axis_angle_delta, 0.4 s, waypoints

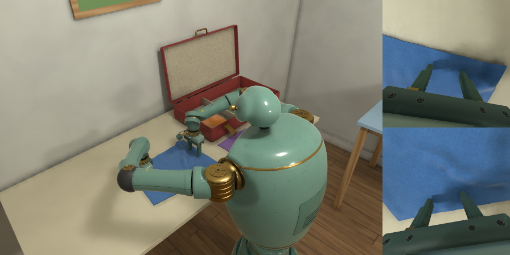R 546 -51 29, 0 -1 -100, 100 1 0, 58. L 554 265 28, -1 1 -100, 100 -8 -1, 57. Base. Camera -373 741 1037, 63 -53 -57, -67 -74 -4

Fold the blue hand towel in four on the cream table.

right position: -0.1 0.1 -1.1; rotation: 0.31 -0.95 -0.10 0.1
left position: 0.0 -0.1 -1.0; rotation: -0.05 -0.99 0.09 0.1
base: 0.0 0.0 0.0
